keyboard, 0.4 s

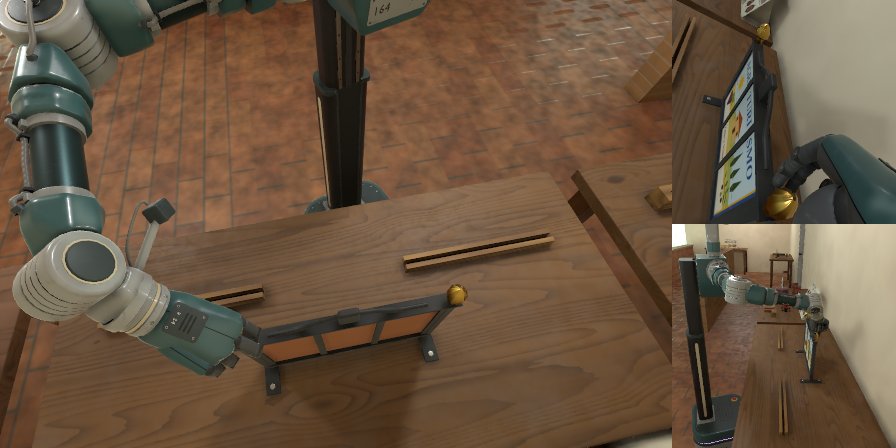R -165 499 102, -1 100 1, 95 1 -32, 32, tips 15 24 125, 24 70 126, 6 70 126, -10 41 66, -21 39 60. Base. Camera 775, -3 87 50, 100 3 0

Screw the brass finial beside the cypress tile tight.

> a1 r1 s1 q44
